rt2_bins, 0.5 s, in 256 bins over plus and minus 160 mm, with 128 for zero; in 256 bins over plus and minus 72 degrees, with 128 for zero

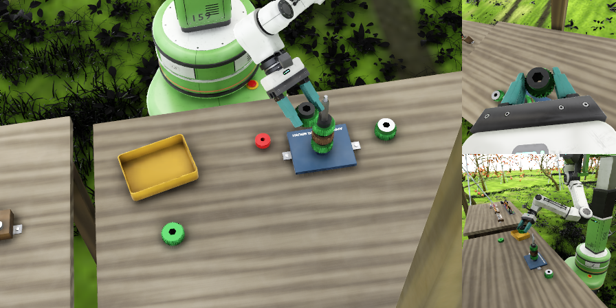R 838 144 249, 72 38 -58, 46 -89 0, 55. Base. Camera 1765 -123 1522, -56 5 -83, 18 98 -6

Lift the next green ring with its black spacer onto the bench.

0 166 83 88 128 128 121 127 128 128 128
